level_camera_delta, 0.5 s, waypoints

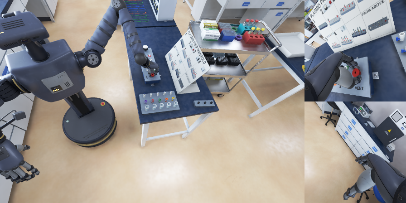R -426 629 73, 0 100 0, 58 0 -81, 96, tips 15 -12 123, 21 106 124, 4 106 125, -13 107 122, -28 104 102. L 76 790 700, -1 100 0, -81 0 -59, 18, tips 16 -30 124, 23 -62 125, 6 -64 125, -10 -40 64, -21 -39 58. Base. Camera 1663, 8 86 51, 100 -9 0

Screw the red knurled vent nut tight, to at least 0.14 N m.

R500500500500500500500 L500500501500596500485t501480493i499511496m499509496r500500495l501500497 B500500500
